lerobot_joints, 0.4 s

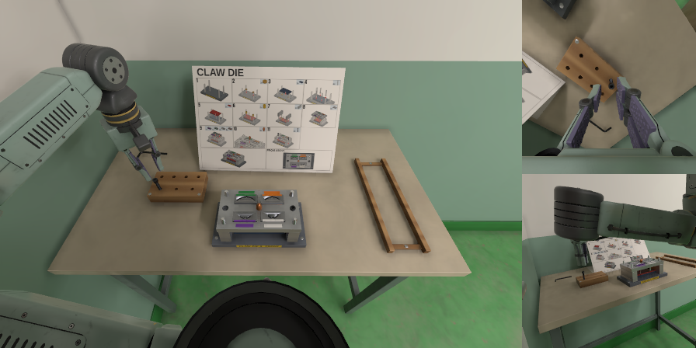R joints -88 100 78 104 77 99 122, 619 274 126, -1 -1 -100, -65 76 0, 25. Torso joints 618. Base. Head 0 49. Camera 234 0 544, 66 0 -76, 0 -100 0
{"j1.pos": -88.1, "j2.pos": 100.3, "j3.pos": 78.0, "j4.pos": 103.8, "j5.pos": 76.6, "j6.pos": 99.3, "j7.pos": 121.6, "grip.pos": 21, "t1.pos": 617.8, "forward.pos": 0.0, "left.pos": 0.0, "turn_left.pos": 0.0, "pan.pos": 0.1, "tilt.pos": 49.1}

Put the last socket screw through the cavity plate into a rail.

{"j1.pos": -88.1, "j2.pos": 99.0, "j3.pos": 79.6, "j4.pos": 103.2, "j5.pos": 78.9, "j6.pos": 97.9, "j7.pos": 123.5, "grip.pos": 21, "t1.pos": 617.9, "forward.pos": 0.1, "left.pos": 0.0, "turn_left.pos": 0.0, "pan.pos": 0.1, "tilt.pos": 49.1}
